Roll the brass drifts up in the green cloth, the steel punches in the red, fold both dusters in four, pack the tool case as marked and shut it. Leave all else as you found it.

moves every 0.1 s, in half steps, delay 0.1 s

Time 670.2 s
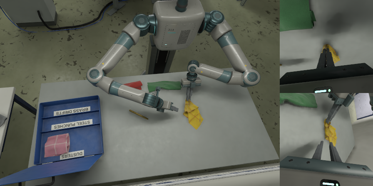C563 R571771351572569507567434467027e446724383 L600789378507587451599499513003e676724388

R551528508468470475500
R551530508467470477500e527554501
R549530507469472478500
R548528508472476480500
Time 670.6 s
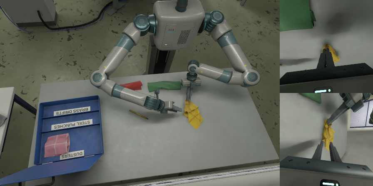C563 R578776352579561508561422489027e449732384 L600789378507587451599499513003e676724388

R548526508478480483500
R545526509484486487500
R543522508
R536518506496496495500
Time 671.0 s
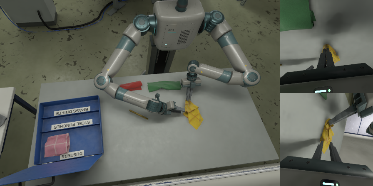C563 R585780353583555510554416505027e454739384 L600789378507587451599499513003e676724388

R528512507
R518508505498500499500
R510504503498500499500
hold
